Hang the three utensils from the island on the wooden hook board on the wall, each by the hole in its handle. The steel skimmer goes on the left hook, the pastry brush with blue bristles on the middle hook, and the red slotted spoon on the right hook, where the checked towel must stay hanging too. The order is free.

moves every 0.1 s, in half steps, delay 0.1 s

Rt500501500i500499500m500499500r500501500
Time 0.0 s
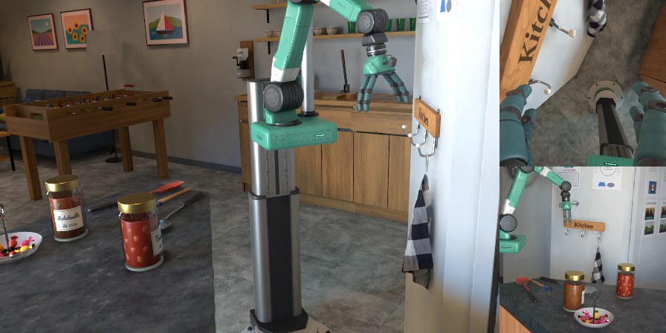C515 R602556627514599493406511468126t518426647i518574647m482574647r482426647e548464684

R488500495499498498500t500512500i500488500m500488500r500512500
R471498483
R454498474495492494500t500511499i500489499m500489499r500511499
R443498470490484489500t500507499i500490499m500490499r500510499
R437498471484478486500t500506500i500489500m500489500r500511500
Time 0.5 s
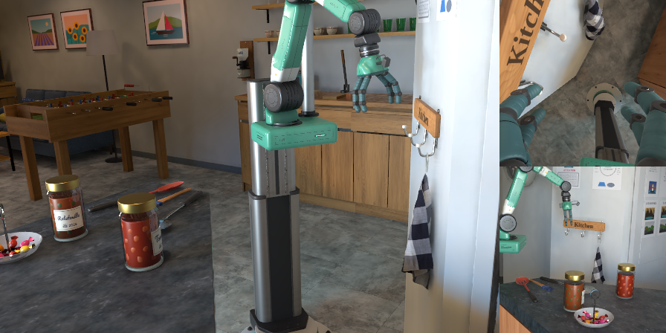C515 R593556622519598491409514461102t518441646i518559647m482559647r482441647e543463685

R435496472480474483500t500505500i500488500m500488500r500512500
R431498474479472484500t500505500i500488500m500488500r500512500
R429498475478472487500t500507500i500488500m500488500r500512500
R429500475474470488500t500508500i500488500m500488500r500512500
R428502476473470491500t500509500i500488500m500488500r500512500
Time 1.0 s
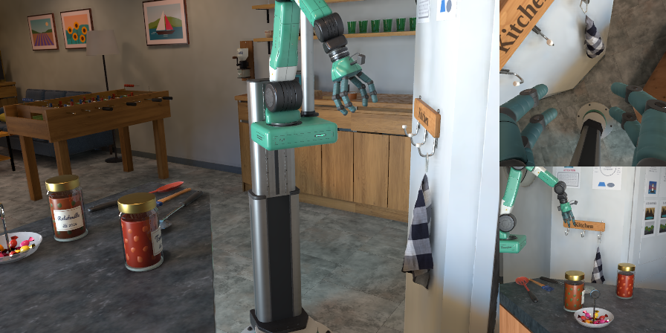C515 R576555615536591479423516438075t518450647i518541647m482541647r482459647e534460691

R426502476472470494500t500509500i500488500m500488500r500512500
R424502477473470495500t500509500i500495500m500495500r500505500
R424504477472472498500t500511500i500495500m500495500r500505500
R422506478471472501500t500512500i500496500m500496500r500504500
R421508481471472505500t500501500i500497500m500497500r500503500
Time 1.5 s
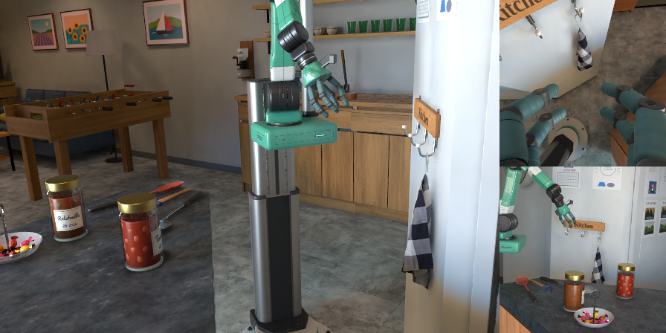C515 R557555609547583468442501418048t518466647i518530647m482530647r482470647e528460691

R419508480470470508500t500507499i500485497m500485497r500515497
R418510483471472510500t500504500i500499500m500499500r500501500
R419512484473474513500t500509499i500490498m500490498r500509498
R421514485472474516500t500502500i500506501m500506501r500494501
R424512486474476520500
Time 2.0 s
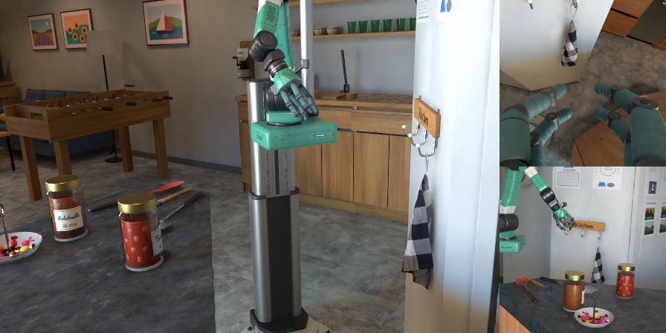C515 R537558604548578460462478410032t518473646i518522645m482522645r482478645e523461687

R427514487475478521500t500498501
R428514489475480526500
R428516491476480528500
R431518492478480529500
R431518492480480528500
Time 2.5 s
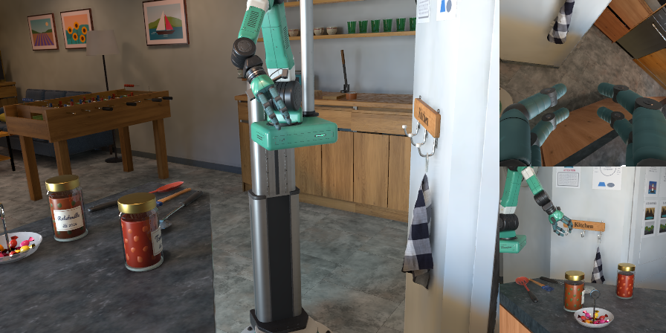C515 R518561601541577452487453413040t518472647i518528646m482528646r482472646e517463683

R428520491480480528500
R425522493481480529500
R426524494483478529500
R424526495487476529500
R424528495493474530500
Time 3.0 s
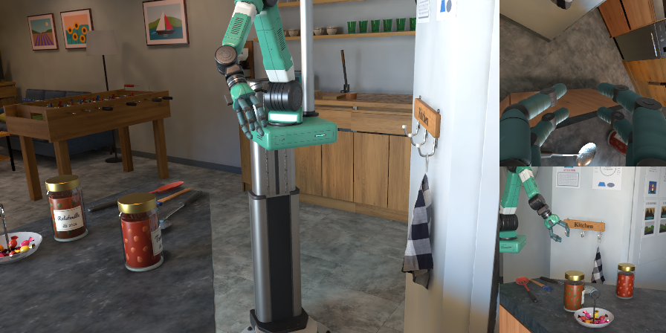C515 R499567599532578446517439423040t518472647i518528646m482528646r482472646e510465679

R426530494497474530500
R427532496502474530500
R429532497505474529500
R433532500510474529500
R437534500513474527500
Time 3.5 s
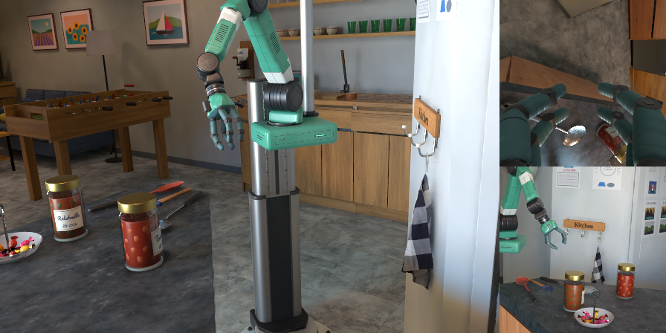C515 R479575598523585452550448431040t518472647i518528646m482528646r482472646e500470672

R441534498517476525500
R445534498519476524500
R448536499520474523500
R452536502521474521500
R453538501523476520500
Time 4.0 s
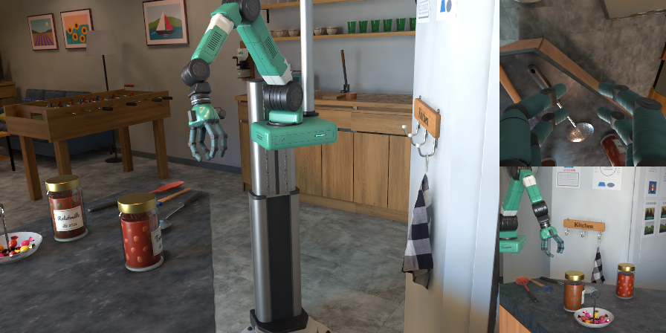C515 R464585598512595471575472440040t518472647i518528646m482528646r482472646e493477664

R456540502524476517500
R462540501526476516500
R465544502525478514500
R470548502521482512500
R475548503515488508500
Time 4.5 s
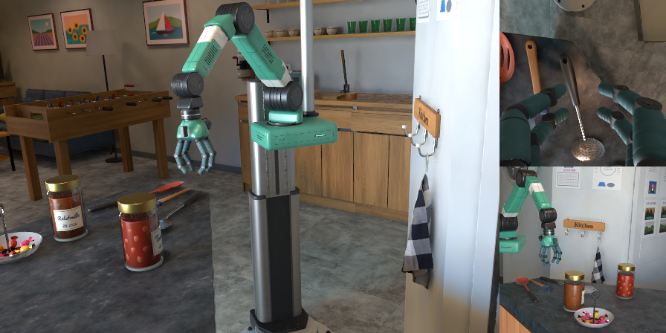C515 R452597600502600496589497455040t518472647i518528646m482528646r482472646e487489651

R485542501508494503500
R494528501
hold
R500502500501500502500
hold
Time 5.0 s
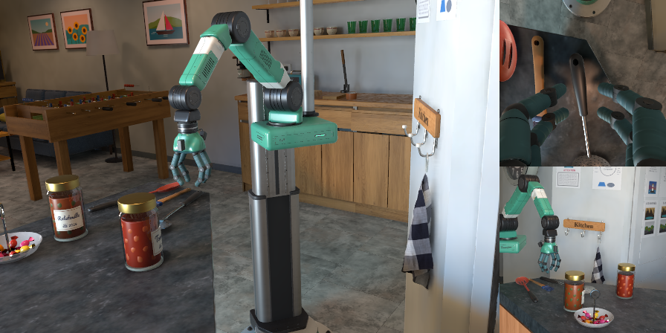C515 R450603600500600500590500457040t518472647i518528646m482528646r482472646e485493648

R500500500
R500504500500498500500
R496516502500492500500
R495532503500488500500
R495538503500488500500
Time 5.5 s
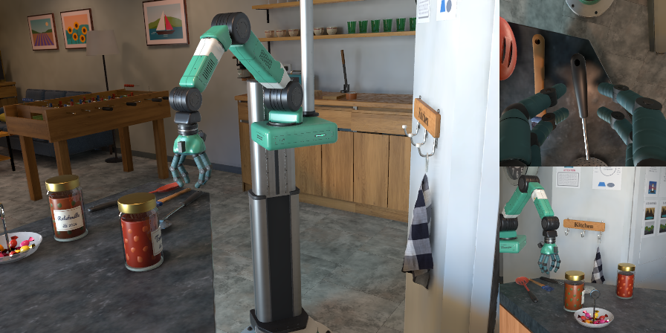C515 R450607600500600500592500462040t518472647i518528646m482528646r482472646e484495647

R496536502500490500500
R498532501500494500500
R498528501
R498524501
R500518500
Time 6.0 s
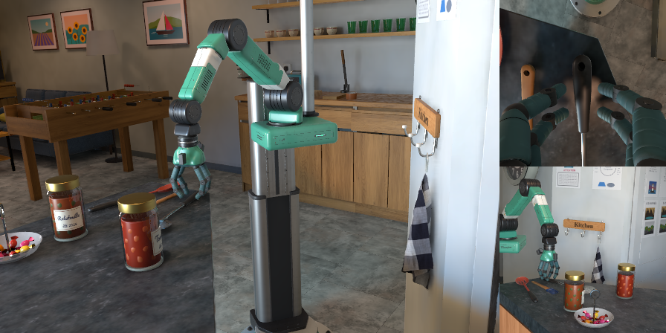C515 R449615601500600500594500466040t518472647i518528646m482528646r482472646e481499644

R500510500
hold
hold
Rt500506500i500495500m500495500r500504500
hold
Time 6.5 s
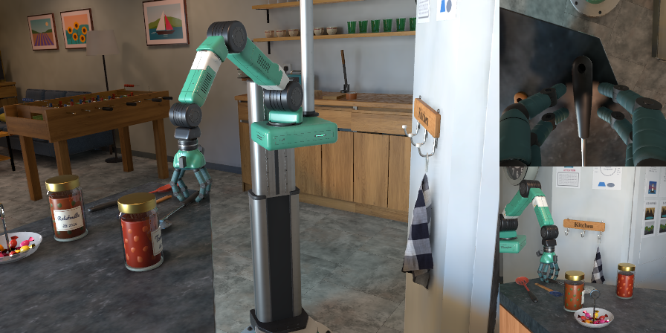C515 R449616601500600500594500466040t518472647i518528646m482528646r482472646e481500644

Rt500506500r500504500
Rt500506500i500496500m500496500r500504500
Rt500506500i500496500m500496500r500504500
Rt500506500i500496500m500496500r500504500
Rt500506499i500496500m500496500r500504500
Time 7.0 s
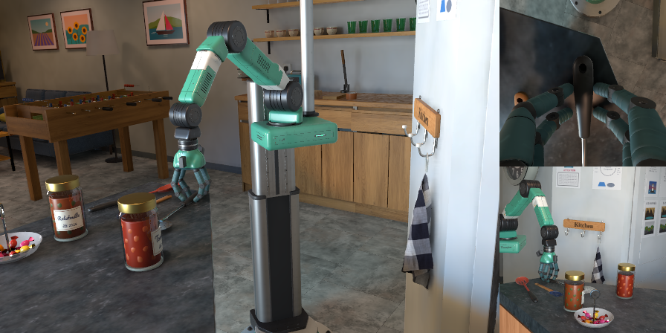C515 R449616601500600500594500466023t518482647i518521646m482521646r482479646e481500644

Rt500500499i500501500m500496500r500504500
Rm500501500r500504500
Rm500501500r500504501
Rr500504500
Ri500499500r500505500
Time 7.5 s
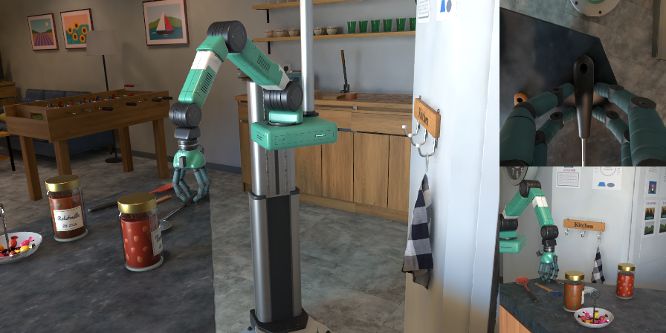C515 R449616600500600500594500466024t518482646i518522647m482521647r482484647e481500644

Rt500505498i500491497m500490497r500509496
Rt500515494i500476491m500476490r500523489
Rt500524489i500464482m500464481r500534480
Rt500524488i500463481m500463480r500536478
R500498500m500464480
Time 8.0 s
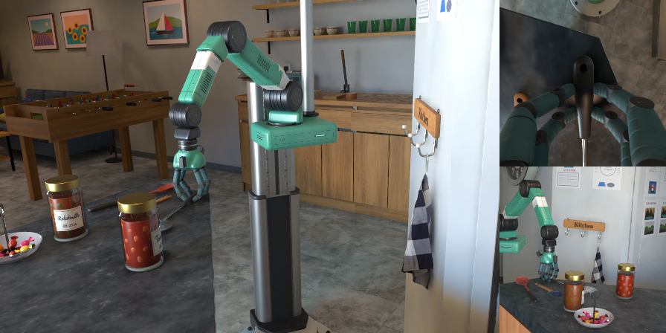C515 R449616601500600500594500466019t518485645i518519646m482518646r482486646e481500644

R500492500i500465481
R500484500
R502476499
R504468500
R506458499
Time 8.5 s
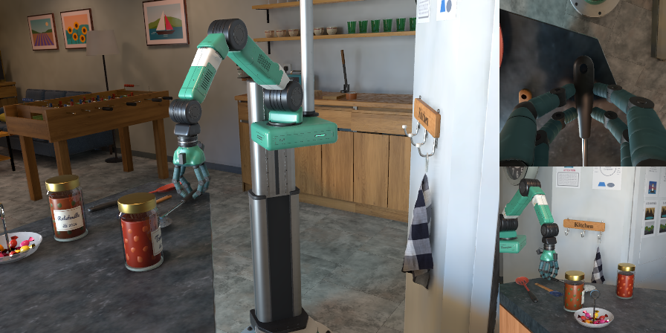C515 R449612600500600500594500466019t518485645i518519646m482518646r482486646e482497645

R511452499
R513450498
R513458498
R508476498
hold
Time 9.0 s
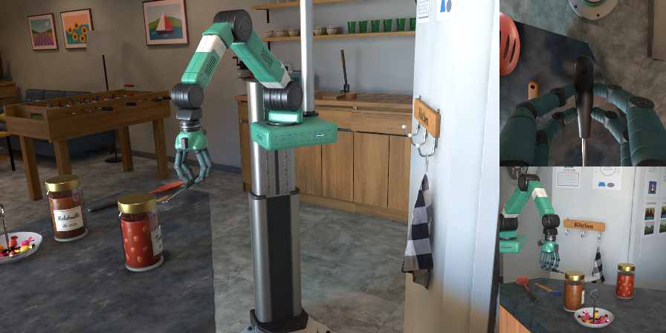C515 R452601600500600500594500466019t518485645i518519646m482518646r482486646e486491648

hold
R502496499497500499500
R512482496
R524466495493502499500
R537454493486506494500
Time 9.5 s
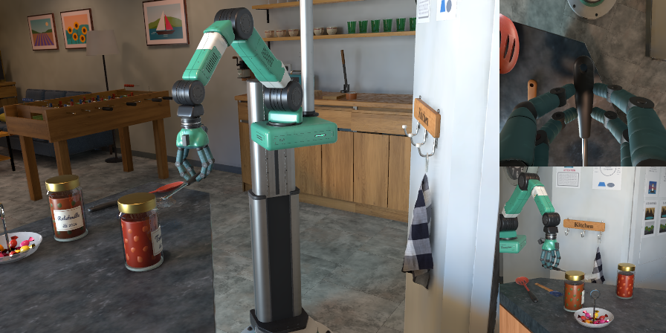C515 R454599600500600499594499466019t518485645i518519646m482518646r482486646e487490649

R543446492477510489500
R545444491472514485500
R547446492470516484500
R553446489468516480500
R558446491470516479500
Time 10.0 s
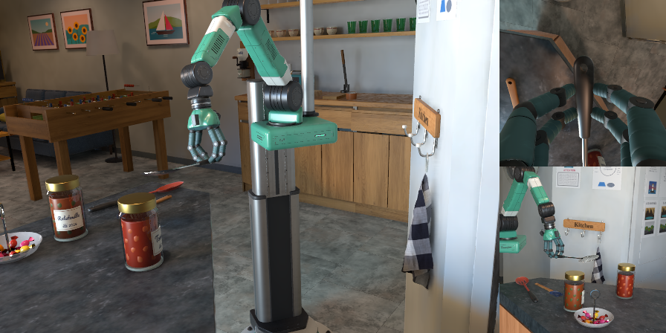C515 R467584596512596474588478457019t518485645i518519646m482518646r482486646e495477661

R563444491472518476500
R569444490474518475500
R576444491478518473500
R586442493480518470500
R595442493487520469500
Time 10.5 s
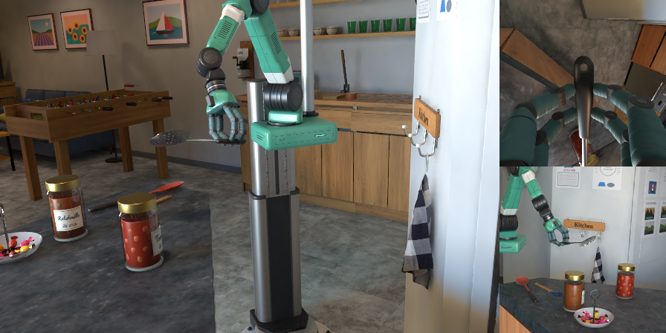C515 R487569594526584452571450451019t519485645i518519646m482518646r482486646e504469672

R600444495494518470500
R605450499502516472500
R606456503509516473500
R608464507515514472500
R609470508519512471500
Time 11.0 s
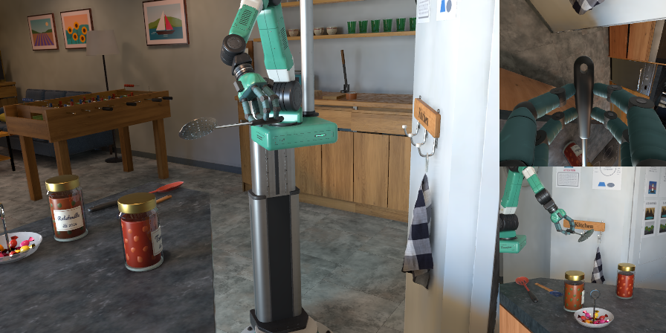C515 R511557593537577449550437441019t519485645i518519646m482518646r482486646e514464679

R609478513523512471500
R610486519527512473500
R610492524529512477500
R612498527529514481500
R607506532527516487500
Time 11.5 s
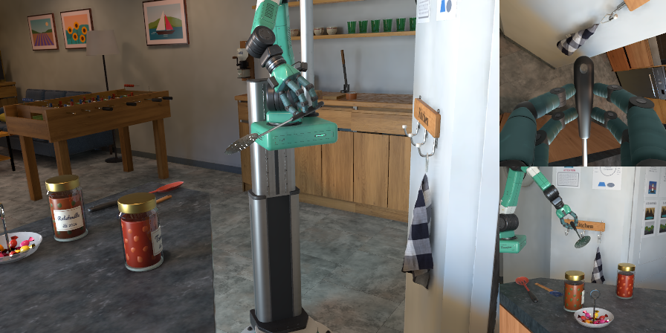C515 R543553599551578463526445420019t519485645i518519646m482518646r482486646e524462684

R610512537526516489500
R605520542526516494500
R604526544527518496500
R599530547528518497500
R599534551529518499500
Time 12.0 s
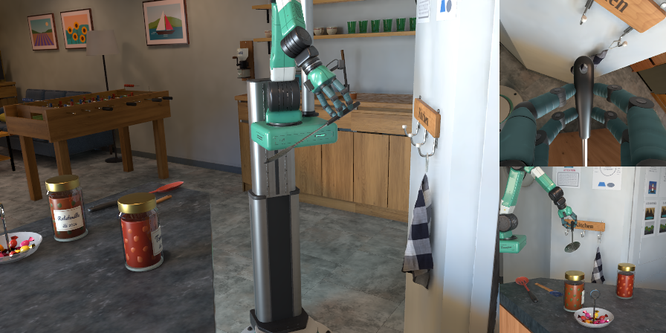C515 R569558609550582473511463408019t519485645i518519646m482518646r482486646e530461686

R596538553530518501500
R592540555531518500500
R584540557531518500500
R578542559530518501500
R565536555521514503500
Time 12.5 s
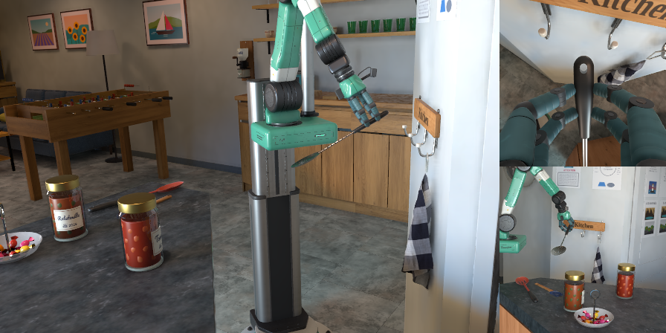C515 R594570626546588490494492401019t519485645i518519646m482518646r482486646e541463682

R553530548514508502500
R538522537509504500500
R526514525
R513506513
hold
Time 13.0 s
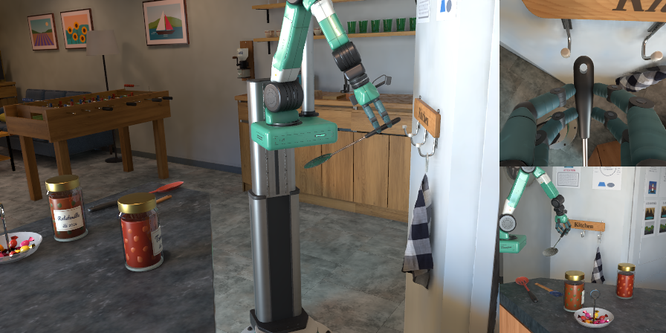C515 R604575634546589495490499401018t519485645i518519646m482518646r482486646e547464681

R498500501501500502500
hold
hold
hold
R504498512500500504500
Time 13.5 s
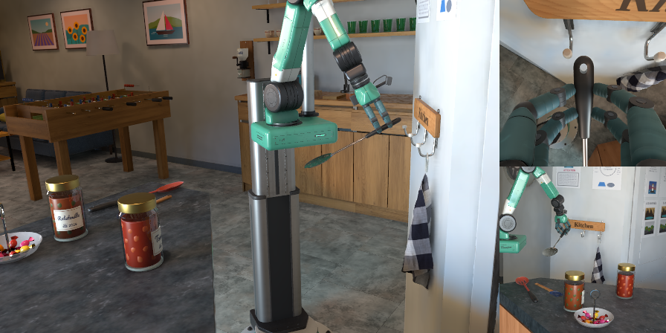C515 R604575635545589495490500401018t519485645i518519646m482518646r482486646e547464681

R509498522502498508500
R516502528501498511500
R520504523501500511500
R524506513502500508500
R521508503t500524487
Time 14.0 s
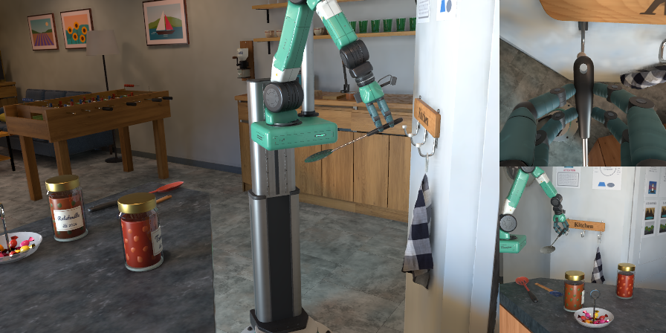C515 R607576640539592496490500400018t519485645i518519646m482518646r482486646e548464683

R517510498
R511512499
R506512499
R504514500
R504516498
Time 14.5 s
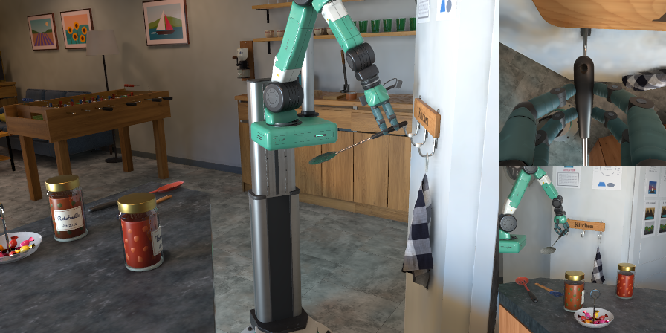C515 R611579640538592497490500400018t519485645i518519646m482518646r482486646e552466681

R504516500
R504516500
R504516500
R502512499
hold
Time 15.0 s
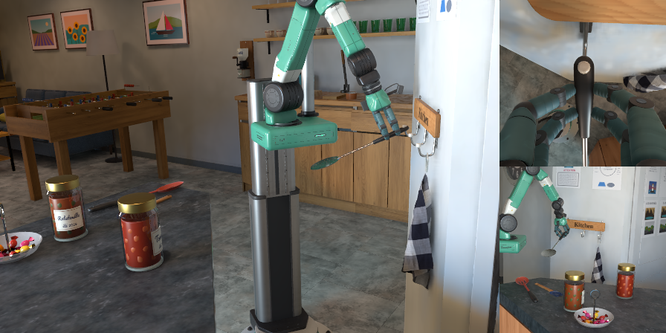C515 R612583639538592497490500400018t519485645i518519646m482518646r482486646e555467678

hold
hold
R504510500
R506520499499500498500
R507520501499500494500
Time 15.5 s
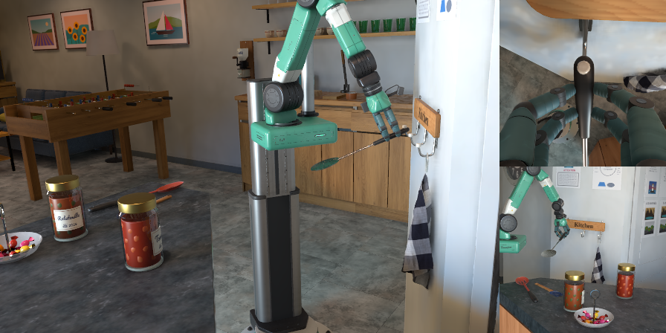C515 R612585639539592496491500400018t519485645i518519646m482518646r482486646e557468677

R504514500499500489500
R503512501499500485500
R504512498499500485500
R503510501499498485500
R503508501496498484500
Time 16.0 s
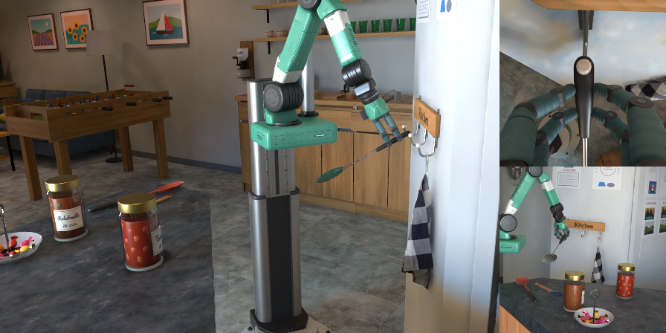C515 R614588639550586496491501400018t519485645i518519646m482518646r482486646e557470673

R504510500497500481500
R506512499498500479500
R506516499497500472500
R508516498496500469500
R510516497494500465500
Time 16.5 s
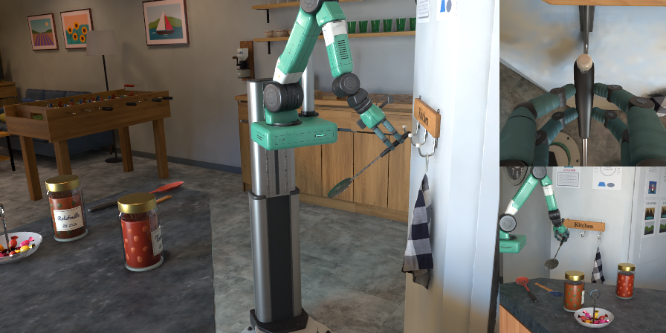C515 R616591639568573494491500400018t519485645i518519646m482518646r482486646e558474664

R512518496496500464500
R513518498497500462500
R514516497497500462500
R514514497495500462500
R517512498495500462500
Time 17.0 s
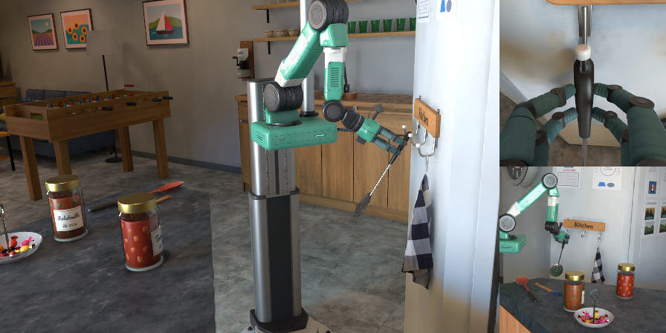C515 R619595638589545491490500400018t519485645i518519646m482518646r482486646e563491644

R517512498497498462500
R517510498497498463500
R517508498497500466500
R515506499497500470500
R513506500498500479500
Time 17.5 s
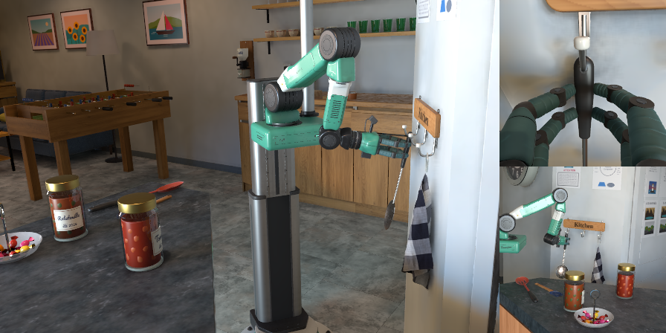C515 R624597638598515491491499400018t519485645i518519646m482518646r482486646e569513630

R509504500499500485500
R504500500500500491500
R500500500
hold
hold
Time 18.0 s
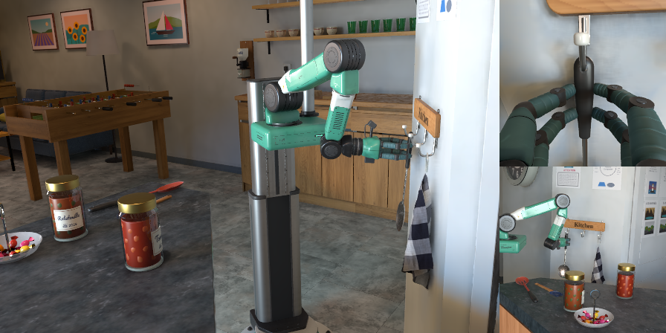C515 R625597638599508491491500400018t519485645i518519646m482518646r482486646e571518628

hold
Rt500517492i500475489m500475488r500525487
Rt500503501i500487498m500487498r500512497
Rt500474507i500519506m500520506r500477506
Rt500451504i500544503m500546503r500456505
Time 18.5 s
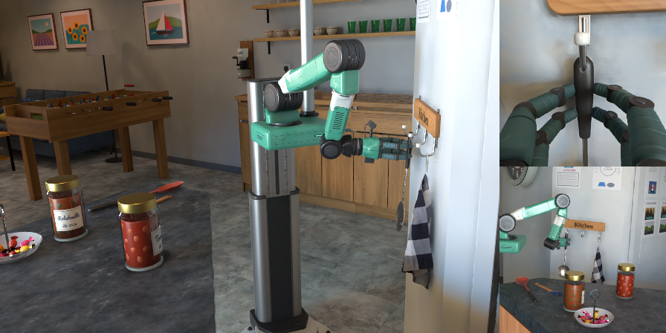C515 R625597638599508491491500400025t519480648i518521648m482519648r482483648e571518628

Rt500454501i500545501m500546501r500453502
Rt500466495i500535496m500535496r500463496
Rt500484496i500520495m500521495r500476494
hold
Ri500506498
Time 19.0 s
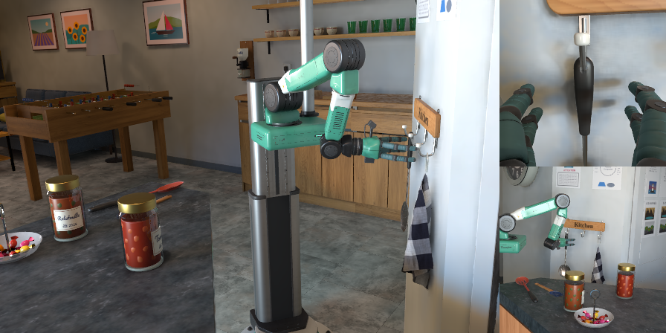C515 R625597638599508491491500400126t519428648i518570648m482570648r482431648e571518628

Rt500501499i500498499m500498499r500501499
R484500499t500514500i500488500m500489500r500511500
R465498497i500488500m500489500
R446490480504502504500i500489500m500489500r500510500
R438482460508502512500t500505499i500489499m500489499r500510499
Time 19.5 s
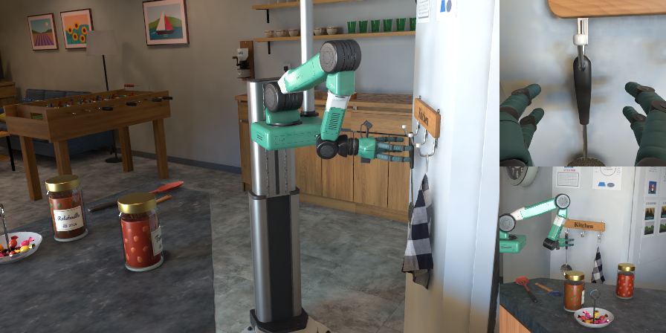C515 R620597637599508490490500400106t519440647i518561647m482563647r482438647e567518627

R429476451514502520500t500504499i500489499m500489499r500510499
R424476451520506526500t500504500i500488500m500489500r500510500
R422476456523508529500t500506500i500487495m500488497r500512498
R422478460522510531500t500508500i500487491m500487493r500512495
R419478462522514531500t500509500i500485485m500487488r500512490
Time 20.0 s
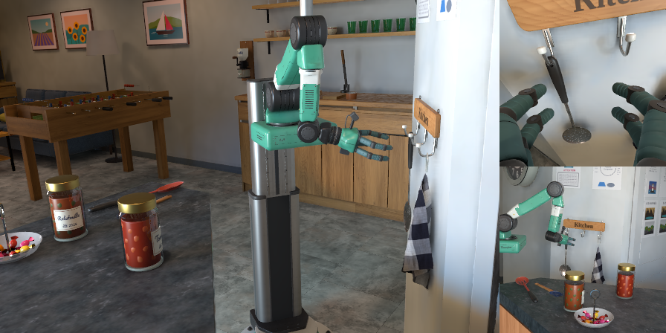C515 R601591625595530489484513402080t519447647i518543644m482545645r482454646e544500630

R418478465522516531500t500509498i500488489m500487487r500513486
R413478465521518530500t500508494i500489493m500489491r500511489
R409480465520518528500t500509491i500497498m500491496r500511494
R406482464520522528500t500510488i500496499m500498498r500503498
R403482466520524528500t500512489m500497499r500504499
